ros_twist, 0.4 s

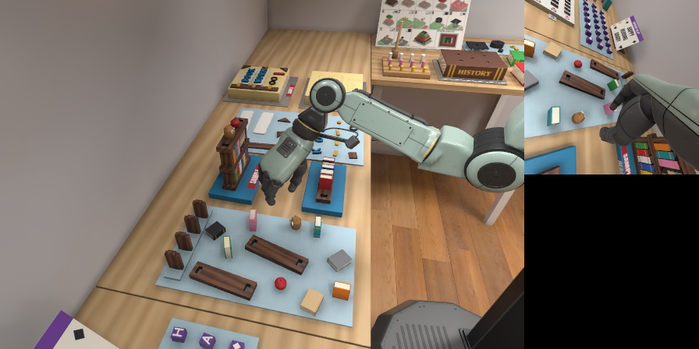R 607 -108 107, 8 -16 -98, 72 69 -6, 28, tips 20 24 148, 19 89 150, 8 52 89, -13 49 80. Camera 582 487 690, 9 -75 -66, -100 -9 -3

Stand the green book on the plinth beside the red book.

twist: {linear: {x: 0.189, y: 0.173, z: -0.001}, angular: {x: -0.22, y: -0.21, z: 1.52}}
gripper: {position: 0.028}
thumb: {thumb_x: 0.000, thumb_y: 0.000, thumb_z: 0.000}
index: {index_x: 0.000, index_y: 0.000, index_z: 0.000}
middle: {middle_x: 0.000, middle_y: 0.000, middle_z: 0.000}
ring: {ring_x: 0.000, ring_y: 0.000, ring_z: 0.000}
